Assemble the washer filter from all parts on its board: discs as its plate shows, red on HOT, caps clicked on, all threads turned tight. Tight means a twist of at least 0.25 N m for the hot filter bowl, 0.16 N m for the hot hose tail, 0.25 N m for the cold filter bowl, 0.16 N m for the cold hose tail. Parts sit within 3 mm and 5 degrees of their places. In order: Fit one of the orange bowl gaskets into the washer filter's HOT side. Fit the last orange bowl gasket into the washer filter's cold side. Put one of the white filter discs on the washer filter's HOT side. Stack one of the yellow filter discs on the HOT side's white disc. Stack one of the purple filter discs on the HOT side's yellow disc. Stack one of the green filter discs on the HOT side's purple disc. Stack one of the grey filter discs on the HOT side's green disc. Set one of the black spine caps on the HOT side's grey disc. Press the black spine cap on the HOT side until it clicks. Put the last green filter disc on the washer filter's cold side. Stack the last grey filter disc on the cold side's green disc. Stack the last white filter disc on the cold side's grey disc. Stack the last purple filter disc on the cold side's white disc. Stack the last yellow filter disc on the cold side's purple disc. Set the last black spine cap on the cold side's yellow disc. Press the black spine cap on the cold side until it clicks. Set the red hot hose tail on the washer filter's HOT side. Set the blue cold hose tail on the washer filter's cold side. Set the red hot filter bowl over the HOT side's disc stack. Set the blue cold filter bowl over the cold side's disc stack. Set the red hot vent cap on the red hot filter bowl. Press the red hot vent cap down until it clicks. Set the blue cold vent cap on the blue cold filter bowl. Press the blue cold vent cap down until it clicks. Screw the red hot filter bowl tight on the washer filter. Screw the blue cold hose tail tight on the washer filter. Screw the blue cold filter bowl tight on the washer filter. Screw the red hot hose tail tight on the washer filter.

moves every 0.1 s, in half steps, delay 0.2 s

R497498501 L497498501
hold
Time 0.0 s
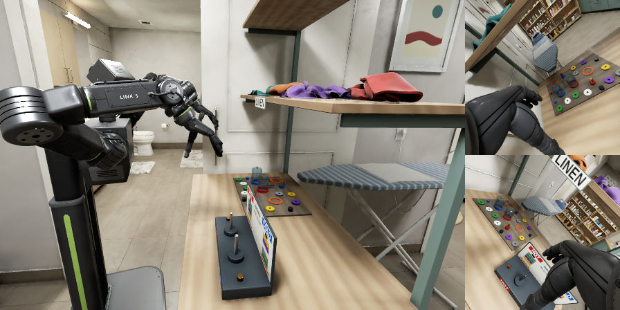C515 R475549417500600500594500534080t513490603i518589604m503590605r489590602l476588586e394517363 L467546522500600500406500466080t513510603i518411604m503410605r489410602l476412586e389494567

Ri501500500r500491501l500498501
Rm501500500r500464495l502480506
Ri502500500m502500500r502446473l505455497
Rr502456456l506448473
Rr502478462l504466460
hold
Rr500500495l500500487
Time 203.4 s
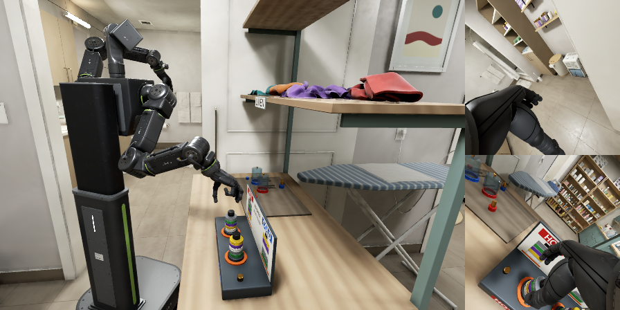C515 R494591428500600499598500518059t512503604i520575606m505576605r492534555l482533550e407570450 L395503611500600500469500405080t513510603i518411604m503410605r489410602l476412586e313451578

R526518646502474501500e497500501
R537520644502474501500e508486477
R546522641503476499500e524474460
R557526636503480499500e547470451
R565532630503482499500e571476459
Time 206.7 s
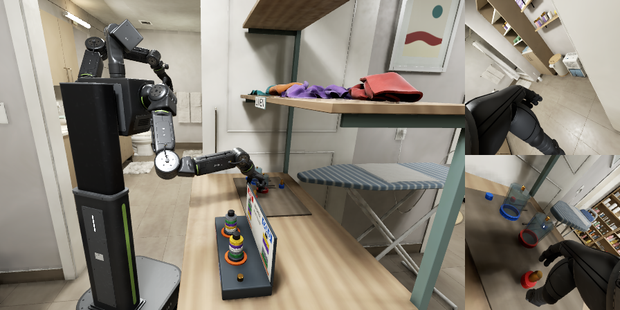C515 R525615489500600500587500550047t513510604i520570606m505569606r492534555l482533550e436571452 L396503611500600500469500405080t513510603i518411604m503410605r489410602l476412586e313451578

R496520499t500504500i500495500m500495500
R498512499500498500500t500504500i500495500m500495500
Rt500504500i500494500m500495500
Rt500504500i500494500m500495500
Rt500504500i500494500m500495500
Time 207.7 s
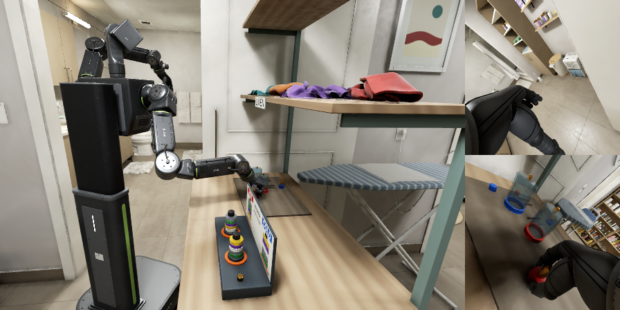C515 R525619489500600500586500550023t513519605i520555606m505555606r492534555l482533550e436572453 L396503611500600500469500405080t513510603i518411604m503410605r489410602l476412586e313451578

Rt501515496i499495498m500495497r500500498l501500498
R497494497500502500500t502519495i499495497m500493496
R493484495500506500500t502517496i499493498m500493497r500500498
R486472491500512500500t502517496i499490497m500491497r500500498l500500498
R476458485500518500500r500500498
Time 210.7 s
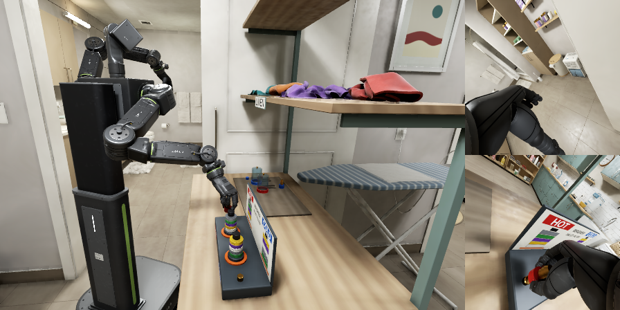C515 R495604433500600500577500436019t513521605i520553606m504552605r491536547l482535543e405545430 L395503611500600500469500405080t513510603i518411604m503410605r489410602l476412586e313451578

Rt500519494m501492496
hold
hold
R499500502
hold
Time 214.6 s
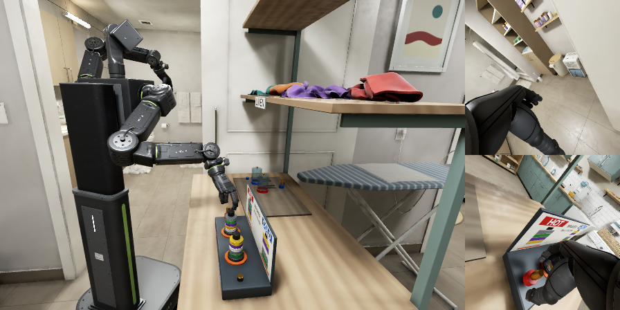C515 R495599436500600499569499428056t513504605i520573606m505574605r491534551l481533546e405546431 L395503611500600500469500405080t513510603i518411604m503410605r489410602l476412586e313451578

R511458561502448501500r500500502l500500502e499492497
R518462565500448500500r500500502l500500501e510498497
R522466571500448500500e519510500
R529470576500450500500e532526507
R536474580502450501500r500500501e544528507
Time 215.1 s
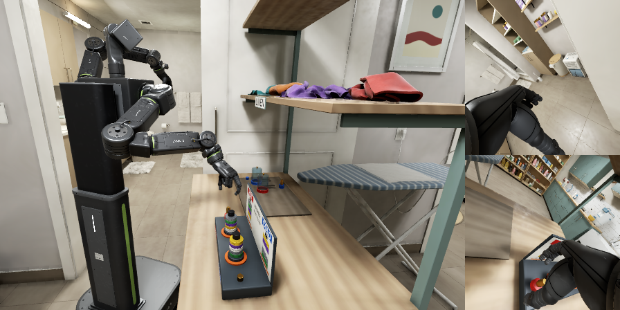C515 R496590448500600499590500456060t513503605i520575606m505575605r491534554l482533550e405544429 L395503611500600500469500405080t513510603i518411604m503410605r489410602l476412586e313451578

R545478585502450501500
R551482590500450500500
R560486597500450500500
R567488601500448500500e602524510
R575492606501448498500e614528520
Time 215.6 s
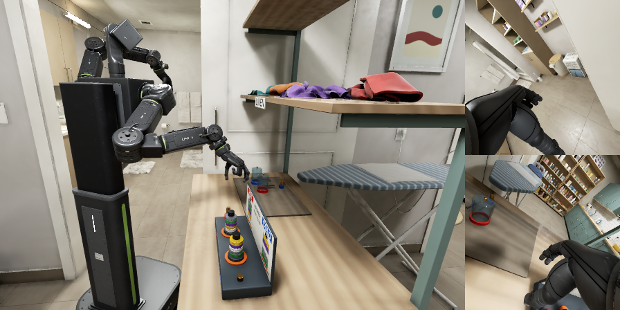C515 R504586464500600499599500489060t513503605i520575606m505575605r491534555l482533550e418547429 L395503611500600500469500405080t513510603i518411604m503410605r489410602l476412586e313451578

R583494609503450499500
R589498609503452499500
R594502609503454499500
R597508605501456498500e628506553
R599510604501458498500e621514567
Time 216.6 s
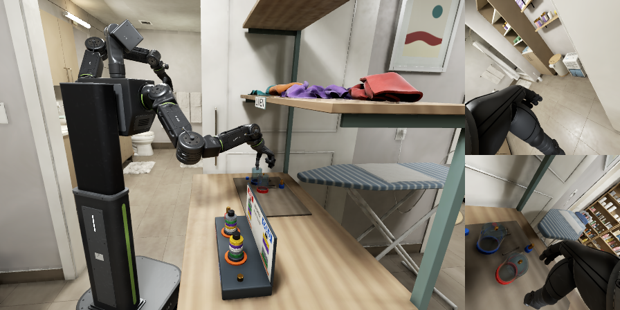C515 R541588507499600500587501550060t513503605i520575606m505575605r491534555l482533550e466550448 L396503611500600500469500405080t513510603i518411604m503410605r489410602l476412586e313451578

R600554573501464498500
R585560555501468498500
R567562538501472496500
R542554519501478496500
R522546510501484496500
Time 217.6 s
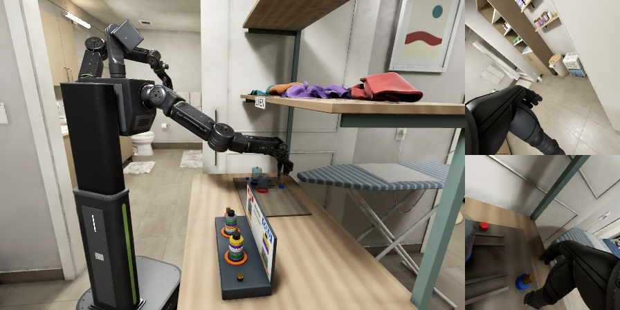C515 R565607524500600500565500576060t513503605i520575606m505575605r491534555l482533550e486548475 L396503611500600500469500405080t513510603i518411604m503410605r489410602l476412586e313451578

hold
R496498499
hold
hold
hold
R497496497
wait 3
R496516499t500502500i500498500m500497500
R496532499t500504500i500496500m500495500
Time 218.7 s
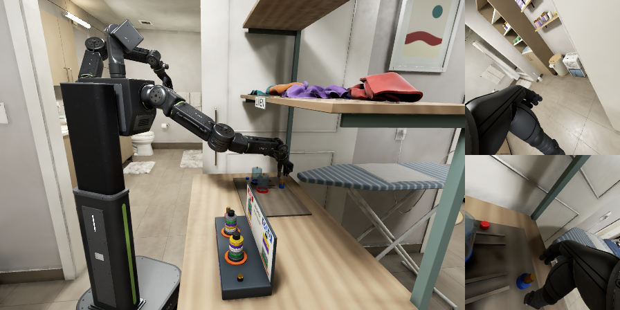C515 R565607524500600500564500576060t513503605i520575606m505575605r491534555l482533550e486548475 L396503611500600500469500405080t513510603i518411604m503410605r489410602l476412586e313451578

R496546499t500504500m500495500
R496546499t500504500i500496500m500495500
R496542499t500504500i500495500m500495500
R496536499t500504500m500495500
R496528499t500504500i500495500m500495500
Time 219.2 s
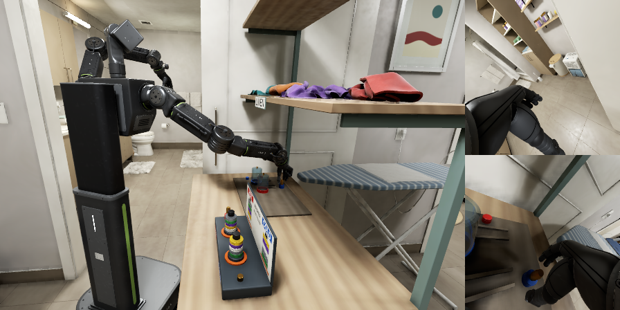C515 R565615524499600500564500576049t513508605i520570606m505569605r491534555l482533550e485551479 L396503611500600500469500405080t513510603i518411604m503410605r489410602l476412586e313451578

R496522499t500504500i500495500m500495500
Rt500504500i500495500m500495500
Rt500504500i500494500m500495500
Rt500504500i500494500m500495500
Rt500504500i500494500m500495500
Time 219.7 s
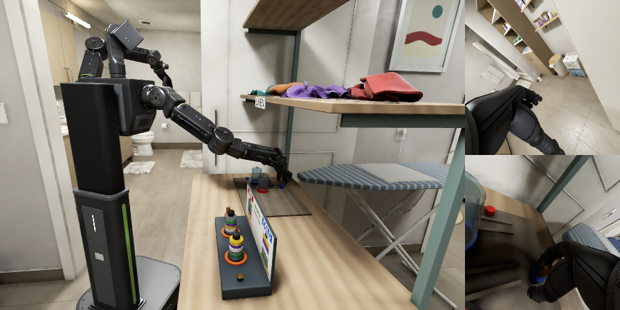C515 R565619524500600500564500576035t513513605i520562606m505561605r491534555l482533550e485553482 L396503611500600500469500405080t513510603i518411604m503410605r489410602l476412586e313451578

Rt500505500i500494500m500495500
Rt500505500i500494500m500495500
Rt500505500i500494500m500495500
Rt499500500i500498500m500495500
Rt500506499i499497499m500498499
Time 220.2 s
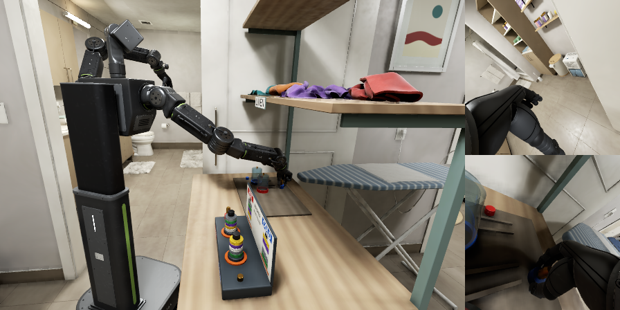C515 R565619524500600500564500576023t513518605i521554606m505554606r491534555l482533550e485553482 L396503611500600500469500405080t513510603i518411604m503410605r489410602l476412586e313451578

Rt501513497i499494498m500496498r500500498l501500498
R496492499t502521494i498492497m500494496
R496484499i498491497m500493496r500500498
R494468494500502500500t502519495i498489497m500491497r500500498l501500498
R490448486500504500500r500500498
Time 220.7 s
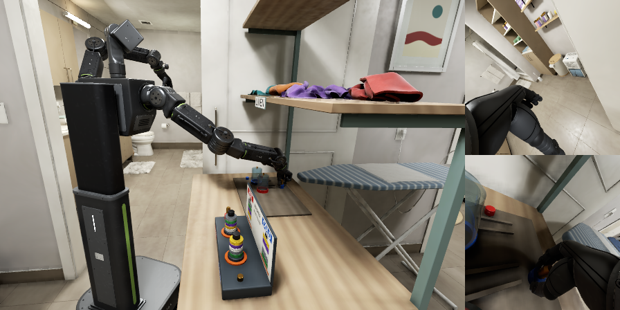C515 R565619524500600500565500576020t513521604i520554606m505553605r491534554l482533548e485552482 L396503611500600500469500405080t513510603i518411604m503410605r489410602l476412586e313451578

R483430471500508500500m499491497r500500498l500500498
R471414454500512500500i498489496r500500498l500500498
R461406436500516500500
R449406421500520500500r500500498l500500498
R442412406500522500500
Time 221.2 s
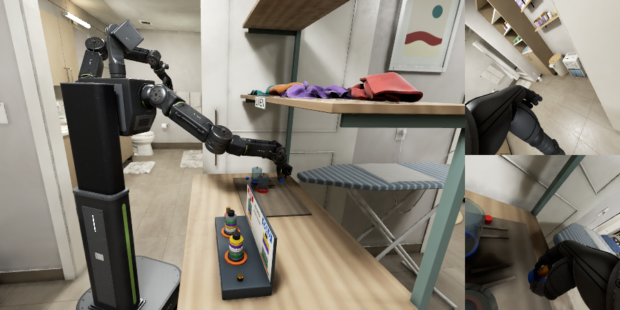C515 R562606518500600500569500572020t513520604i520553606m505553605r492534551l482533545e482547466 L396503611500600500469500405080t513510603i518411604m503410605r489410602l476412586e313451578

R439416396500524500500r500501498l500501498
R437424389500524500500
R436430385500526500500e411516427
R435438382500526500500e404534446
R432446379500528500500r500501499l500501500e402542458
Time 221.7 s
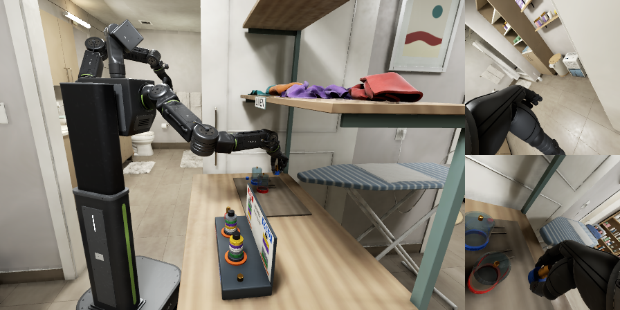C515 R550590498500600500579500561020t513520604i520553606m505553605r492535548l482534543e468545446 L396503611500600500469500405080t513510603i518411604m503410605r489410602l476412586e313451578

R430452378499528502500e404532460
R429458376499530502500e407516457
R429462376499530502500
R429466374499530502500
R429470374499530502500
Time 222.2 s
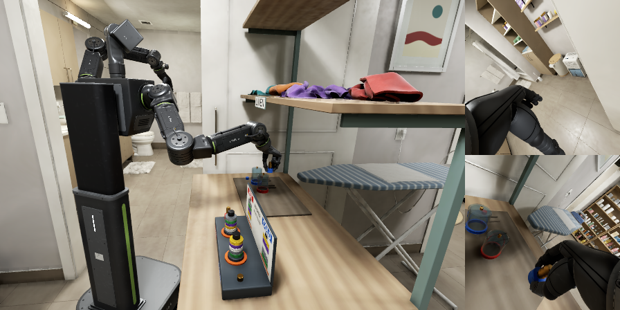C515 R537580475501600500590499544020t513520604i520553606m505553605r492536548l482535543e449551437 L396503611500600500469500405080t513510603i518411604m503410605r489410602l476412586e313451578

R430474372499530502500
R432478373500532500500
R433482371500532500500
R434486371500532500500
R435490370499534502500
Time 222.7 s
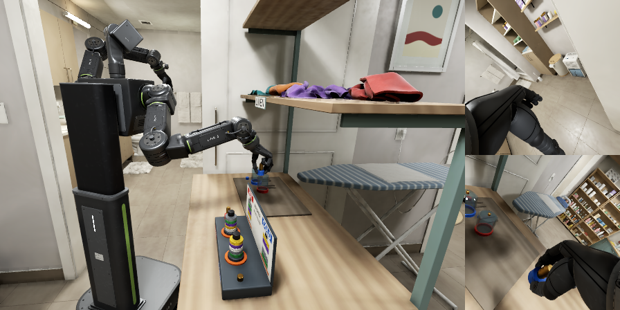C515 R524575450501600500597499524020t513520604i520553606m505553605r492536548l482535543e431549431 L396503611500600500469500405080t513510603i518411604m503410605r489410602l476412586e313451578

R438494368499534502500
R440498367499536502500
R443504366500536500500
R447508365500536500500e467512510
R452516365498538499500e479516512
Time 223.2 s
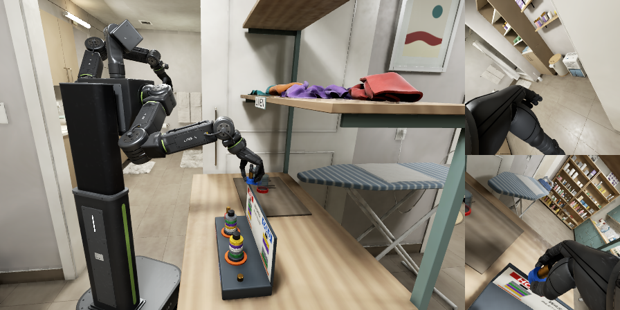C515 R512574423500600500600500501020t513520604i520553606m505553605r492536548l482535543e418547429 L396503611500600500469500405080t513510603i518411604m503410605r489410602l476412586e313451578

R457522367498538499500e490516511
R462530366497540501500e501508504
R468538366498540499500e518516508
R476546367498542499500e535520510
R484556370498542499500e555526513
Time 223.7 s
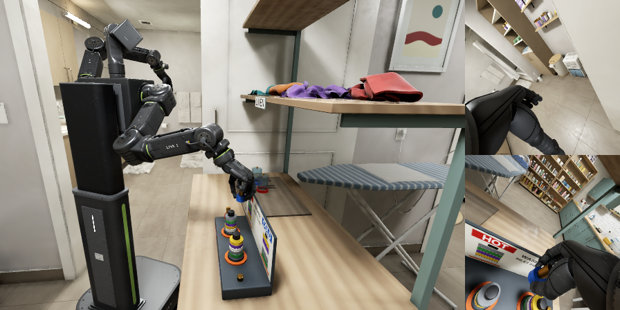C515 R504578396500600500597500475020t513520604i520553606m505553605r492536548l482535543e416549431 L395503611500600500469500405080t513510603i518411604m503410605r489410602l476412586e313451578

R492566377497542501500e571526514
R498576383497542501500e582518514
R504582402499540502500e581506509
R508580422498536499500e574496507
R508572446497528501500e559492506
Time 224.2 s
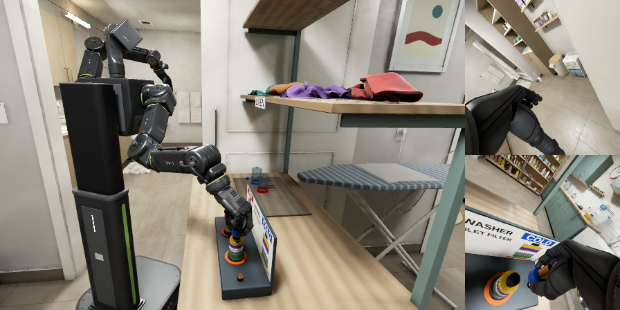C515 R503591372500600501586500449019t513520604i520553606m505553605r492536548l482535543e429553433 L396502611500600500469500405080t513510603i518411604m503410605r489410602l476412586e313451578

R507558468497522501500
R503542484497514501500
R502526494
R503512499498504499500
hold
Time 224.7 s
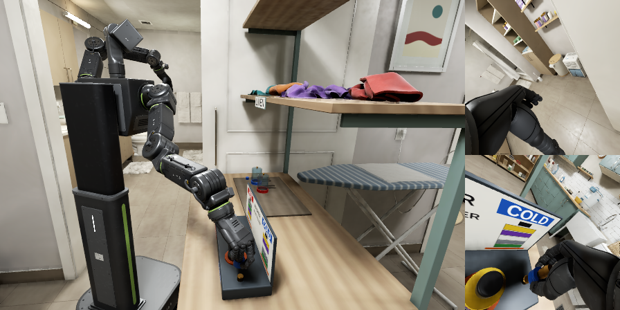C515 R504603364500600500577500436019t513520604i520553606m505553605r492536548l482535543e437552434 L395503611500600500469500405080t513510603i518411604m503410605r489410602l476412586e313451578

R500500500
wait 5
R499498502
hold
hold
R499498502
hold
hold
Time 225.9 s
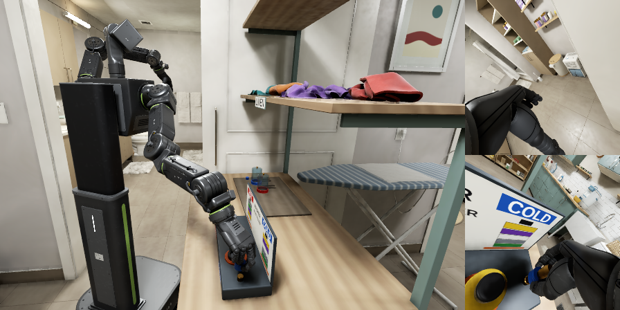C515 R504603364500600500577500436019t513520604i520553606m505553605r492536548l482535543e438552434 L395502611500600500469500405080t513510603i518411604m503410605r489410602l476412586e313451578

R498514499498500495500
R501528498497500490500
R499534497497500490500
R500528500498500493500
R498520499
R500514500
R497512501
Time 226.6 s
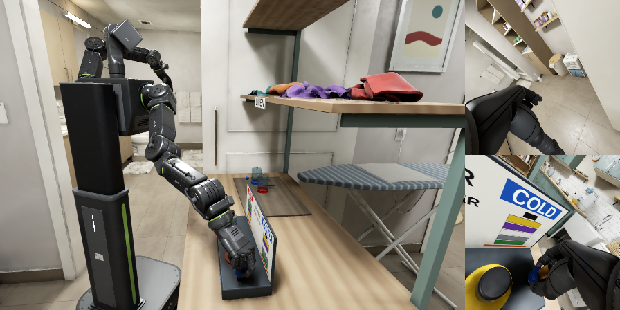C515 R505609364504600499577496436019t513520604i520553606m505553605r492536548l482535543e439554435 L396502611500600500469500405080t513510603i518411604m503410605r489410602l476412586e313451578

R499512502500502500500
R499508502500512500500
R500504500501524498500
R497500501503542499500
R498500499503552499500
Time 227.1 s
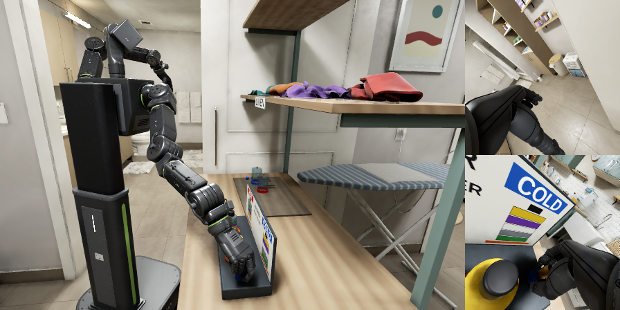C515 R505611364505600498575495434019t512520604i520553605m505552605r492536548l482535543e439554436 L395502611500600500469500405080t513510603i518411604m503410605r489410602l476412586e313451578

R498500499501544498500
R498500499500528500500
hold
R498500499500504500500
hold
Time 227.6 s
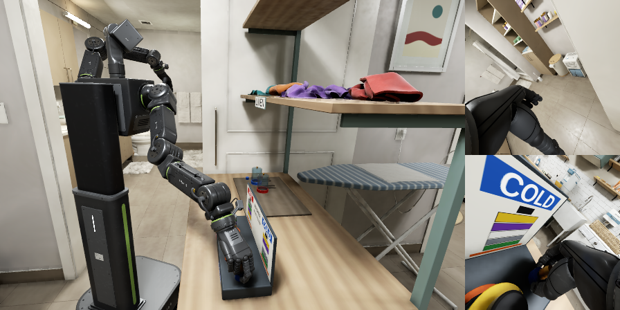C515 R505611364505600498554496416019t511520604i520552605m505552605r492536548l482535543e439557438 L395503611500600500469500405080t513510603i518411604m503410605r489410602l476412586e313451578

hold
R500500500502500505500t502510498i499495498m500496498
R500500500503500510500t499500500i500499500m500499500
R500500500503500510500t500499500i500501500m500501500
R499498502502500507500t500499500i500502500m500502500
R497490501t501499500i500502500m500502500
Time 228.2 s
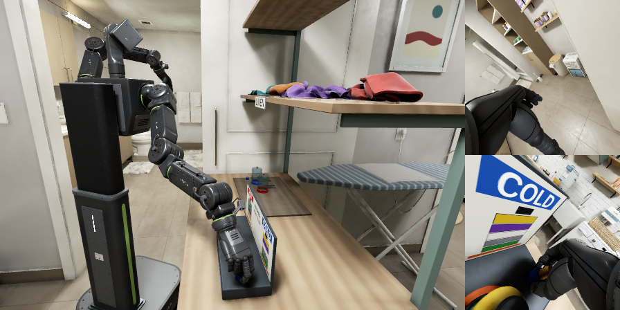C515 R505611364502600499554498416022t511519605i520553605m505553605r492536548l482535543e441555437 L395503611500600500469500405080t513510603i518411604m503410605r489410602l476412586e313451578

R497474503499498502500t500498500i500503500m500503500
R493452508500492500500t501492500i500510500m500511500r500500501l500500501
R488432515500486500500t501488500i500515500m500515500r500497503l501498503
R481412530500476500500t501485500i500518500m500518500r500499505l500498504e444510496
R477398547500466500500t501484500i500518500m501518500l500499503
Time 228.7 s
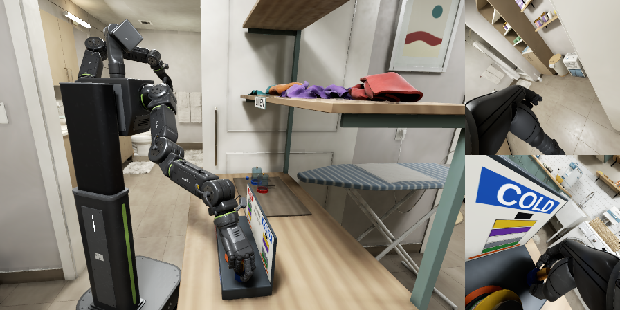C515 R504607364500600499556500417034t511514605i520560606m505561605r492535548l482535544e438556437 L396503611500600500469500405080t513510603i518411604m503410605r489410602l476412586e313451578

R476396568500458500500t501484499i499515500m501517500r500500503
R481402586502454501500t501490499l500500501
R488416602502452501500i500506499r500500502l500500501
R494428614502450501500r500500502
R502440623502448501500m500501500l501500502
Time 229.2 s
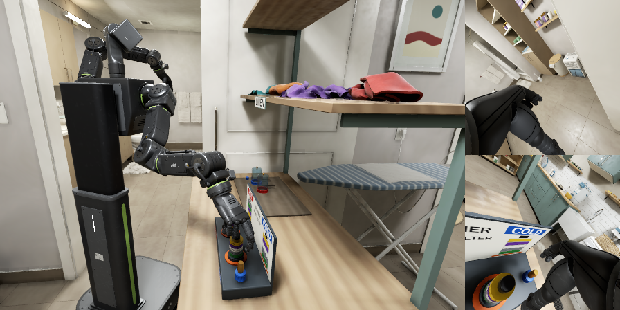C515 R501588375500600499574499433079t513492604i520584606m506585606r492534553l482533547e424558436 L395502611500600500469500405080t513510603i518411604m503410605r489410602l476412586e313451578

R508452630502448501500i500501500e454496499
R516464637503450499500e461492495
R519472640503454499500l500500501e464480488
R525480642504456499500e478486490
R529486641504458501500e487480487
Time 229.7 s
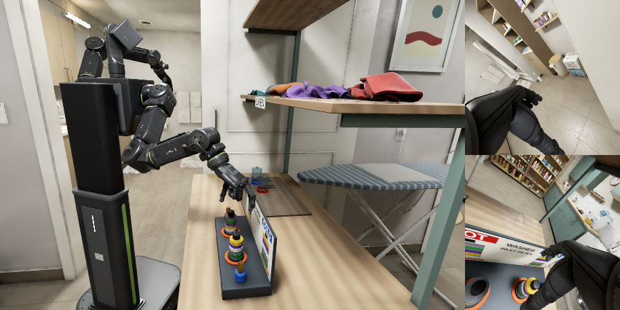C515 R502577400500600498592499461080t513492604i520587605m506586606r492534555l482533549e415558436 L395503611500600500469500405080t513510603i518411604m503410605r489410602l476412586e313451578

R532494640504460501500e500482487
R534498641502462501500e513490492
R536504640502464501500
R539506638503464499500e535498495
R541510639503466499500e543492492
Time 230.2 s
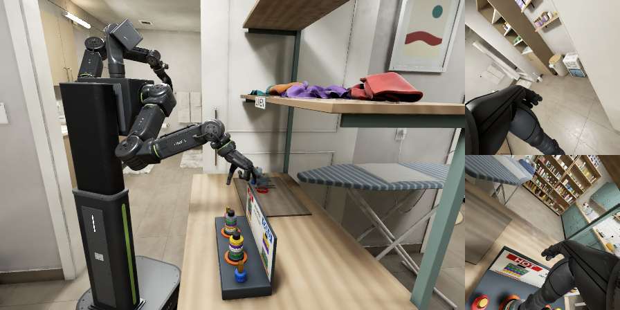C515 R508575428500600499599500488080t513492604i520586605m506586606r492534555l482533550e415555435 L395503611500600500469500405080t513510603i518411604m503410605r489410602l476412586e313451578

R543512638503468499500e553494495
R543514638502470501500
R544516636502470501500
R544518636502472501500
R547520635503474499500
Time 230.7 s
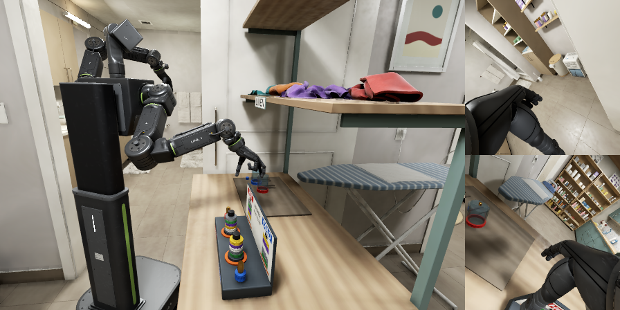C515 R516578455500600499599500510080t513492604i520586605m506586606r492534555l482533550e426555434 L395502611500600500469500405080t513510603i518411604m503410605r489410602l476412586e313451578

R547522633501474498500
R548524631501476498500e589496518
R546526630501476498500e592488521
R547528628500478500500
R545532628503478499500
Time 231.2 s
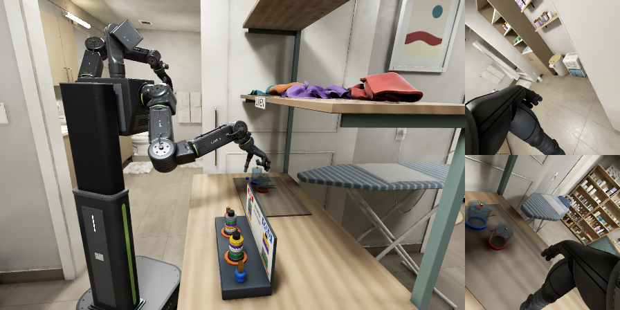C515 R526583482500600499596500528080t513492604i520586605m506586606r492534555l482533550e443557439 L396503611500600500469500405080t513510603i518411604m503410605r489410602l476412586e313451578

R545534621501478498500
R541536607501478498500
R533538588501480498500
R523536563503482499500
R513532541502486501500
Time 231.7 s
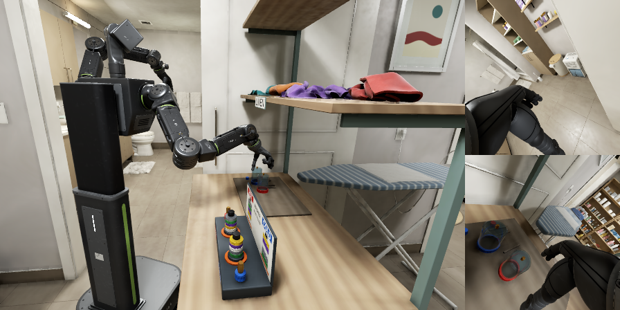C515 R536591508500600499590501543080t513492604i520586605m506586606r492534555l482533550e459557449 L396503612500600500469500405080t513510603i518411604m503410605r489410602l476412586e313451578

R505522521
R501514509500494500500
hold
R498502499
hold
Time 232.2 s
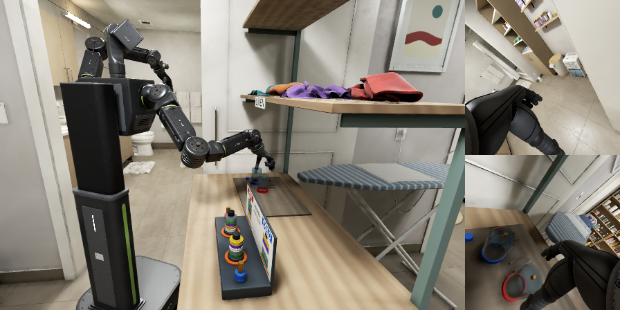C515 R538595513499600499587501549080t513492604i520586605m506586606r492534555l482533550e462558452 L396503611500600500469500405080t513510603i518411604m503410605r489410602l476412586e313451578

hold
hold
hold
R499498497
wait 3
R497512497t500507501i500494501m500496500
R497528497i500494501
R497538497i500495500m500496500
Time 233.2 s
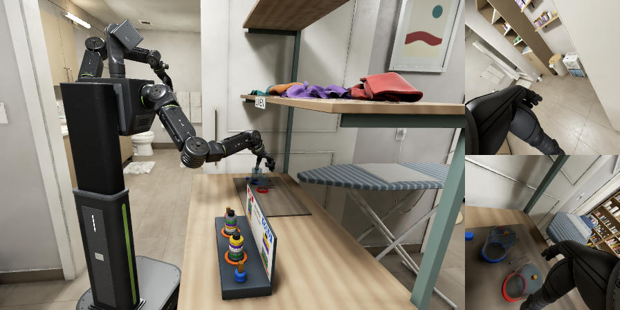C515 R538596513500600499587501550080t513492604i520586605m506586606r492534555l482533550e462558452 L396503611500600500469500405080t513510603i518411604m503410605r489410602l476412586e313451578

R497538497t499504500i500497500m500496500
R496530499503500499500m500495500
R496522499t500503500i500497500
R498512499t500503500m500495500
R498506499500498500500t500503500i500497500m500495500
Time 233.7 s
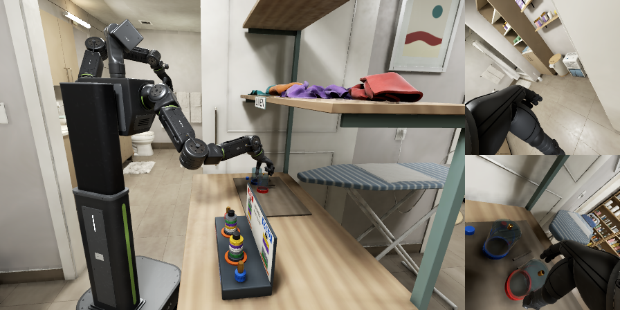C515 R538603513500600500587500550066t512501605i520579606m505579605r492534555l482533550e461560453 L396503611500600500469500405080t513510603i518411604m503410605r489410602l476412586e313451578

Rt500503500i500497500m500495500
R498498499500500500500t500503500m500495500
Rt500503500i500497500m500495500
R496498499500500500500t500503500i500497500m500495500
Rt500503500m500500499
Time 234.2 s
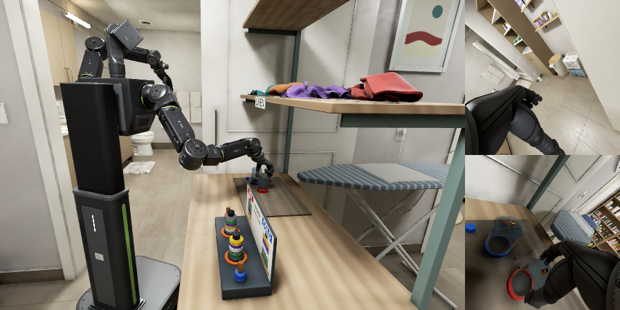C515 R538604513500600500587500550056t513505605i520575606m505572606r492534555l482533550e461560453 L396503611500600500469500405080t513510603i518411604m503410605r489410602l476412586e313451578

Rt500498500i500497500m500501500
Ri500497500
Rt500499500i500502500
Rt500509500i500499500m500496500l500500499
Rt501517499i499495500m500492499r500500498l500500498
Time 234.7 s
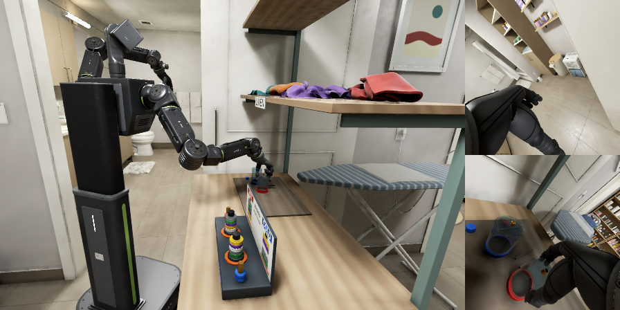C515 R538604513500600500586500550055t512504605i520571606m505572605r492534555l482533550e461560453 L396503611500600500469500405080t513510603i518411604m503410605r489410602l476412586e313451578

Rt501522498i499491500m500490498l501500498
Rm500490498r500500497l501500498
Rt501520497i500490499m500488497l501500498
Rr500500498
Rr500500498l500500498
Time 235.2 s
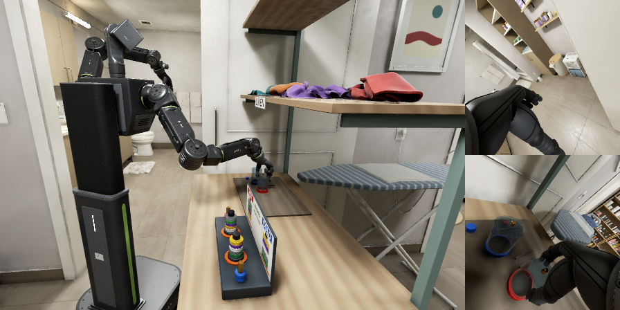C515 R538604513500600500586500550050t513508605i520571606m505571605r492534553l483533548e461560453 L396503611500600500469500405080t513510603i518411604m503410605r489410602l476412586e313451578

Rr500500498l500500498
hold
Rm499490498r500500498l500500498
hold
hold
R497488497r499501499l500501499
